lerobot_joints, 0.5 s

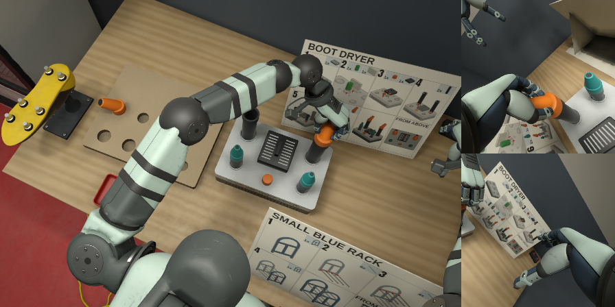R joints 162 17 -10 89 -7 -37 -25, 564 -319 373, 0 0 -100, 98 22 0, 81, tips 13 -10 103, 18 89 104, 3 90 105, -11 90 102. L joints 116 -5 36 51 -15 -58 -51, 560 -92 244, -13 -3 -99, -7 100 -2, 28, tips 14 -18 104, 18 -56 105, 2 -61 106, -11 -57 102. Torso joints 712. Base. Camera 106 -39 1124, 32 15 -94, 44 -90 1
{"right_j1.pos": 161.6, "right_j2.pos": 16.7, "right_j3.pos": -9.5, "right_j4.pos": 88.9, "right_j5.pos": -6.9, "right_j6.pos": -36.7, "right_j7.pos": -25.2, "right_grip.pos": 100, "right_thumb_x.pos": 12.5, "right_thumb_y.pos": -10.3, "right_thumb_z.pos": 103.3, "right_index_x.pos": 17.8, "right_index_y.pos": 89.0, "right_index_z.pos": 104.3, "right_middle_x.pos": 3.3, "right_middle_y.pos": 89.6, "right_middle_z.pos": 105.3, "right_ring_x.pos": -10.6, "right_ring_y.pos": 89.9, "right_ring_z.pos": 102.2, "left_j1.pos": 116.4, "left_j2.pos": -5.2, "left_j3.pos": 36.2, "left_j4.pos": 51.2, "left_j5.pos": -14.9, "left_j6.pos": -57.7, "left_j7.pos": -50.9, "left_grip.pos": 34, "left_thumb_x.pos": 13.8, "left_thumb_y.pos": -18.1, "left_thumb_z.pos": 104.4, "left_index_x.pos": 17.7, "left_index_y.pos": -56.1, "left_index_z.pos": 104.8, "left_middle_x.pos": 2.5, "left_middle_y.pos": -60.7, "left_middle_z.pos": 105.8, "left_ring_x.pos": -10.9, "left_ring_y.pos": -57.1, "left_ring_z.pos": 102.0, "t1.pos": 711.6, "forward.pos": 0.0, "left.pos": 0.0, "turn_left.pos": 0.0}

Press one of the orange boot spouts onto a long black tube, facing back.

{"right_j1.pos": 161.9, "right_j2.pos": 16.7, "right_j3.pos": -9.7, "right_j4.pos": 89.2, "right_j5.pos": -6.9, "right_j6.pos": -36.6, "right_j7.pos": -25.3, "right_grip.pos": 100, "right_thumb_x.pos": 12.5, "right_thumb_y.pos": -10.3, "right_thumb_z.pos": 103.3, "right_index_x.pos": 17.8, "right_index_y.pos": 89.0, "right_index_z.pos": 104.3, "right_middle_x.pos": 3.3, "right_middle_y.pos": 89.6, "right_middle_z.pos": 105.3, "right_ring_x.pos": -10.6, "right_ring_y.pos": 89.9, "right_ring_z.pos": 102.2, "left_j1.pos": 117.0, "left_j2.pos": -5.3, "left_j3.pos": 36.3, "left_j4.pos": 51.1, "left_j5.pos": -14.7, "left_j6.pos": -58.2, "left_j7.pos": -50.4, "left_grip.pos": 16, "left_thumb_x.pos": 13.0, "left_thumb_y.pos": -29.4, "left_thumb_z.pos": 102.4, "left_index_x.pos": 17.2, "left_index_y.pos": -51.9, "left_index_z.pos": 104.0, "left_middle_x.pos": 3.3, "left_middle_y.pos": -53.6, "left_middle_z.pos": 103.8, "left_ring_x.pos": -10.7, "left_ring_y.pos": -54.9, "left_ring_z.pos": 101.3, "t1.pos": 712.0, "forward.pos": -0.1, "left.pos": 0.1, "turn_left.pos": 0.0}
